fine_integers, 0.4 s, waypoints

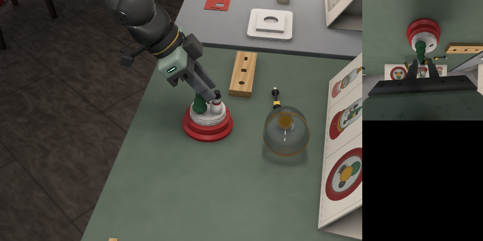R 547 321 102, 59 8 -80, -14 99 0, 26. Camera 643 -350 633, -17 72 -67, 98 20 -2
54651,32105,10245,-1700,24929,552,2554

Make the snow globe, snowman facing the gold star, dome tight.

55206,31751,10610,-7742,26849,1128,2854
